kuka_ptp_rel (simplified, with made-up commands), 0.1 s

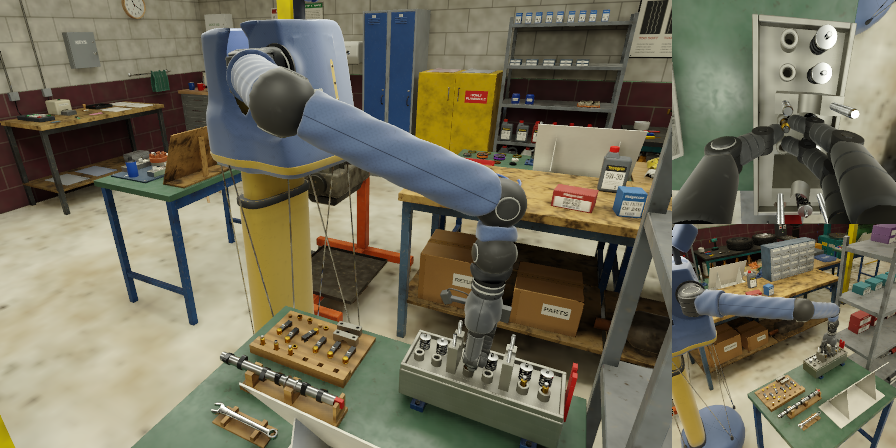R joints 92 38 -117 74 -66 11 27, 878 -368 124, -5 3 -100, -20 98 4, 0, tips 0 -11 176, 15 14 179, -15 7 176. Torso joints 888. Camera 1124 -1098 763, -59 70 -41, 77 64 -2

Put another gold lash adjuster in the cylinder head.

; hold
